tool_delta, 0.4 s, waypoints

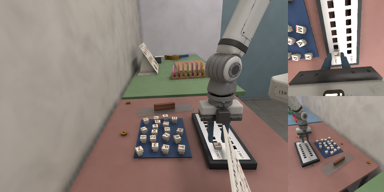R 200 336 443, 0 100 0, 99 0 -12, 28. Base. Camera 397, -3 37 93, 100 9 0

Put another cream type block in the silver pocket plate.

R556462480500500557500 B500500500
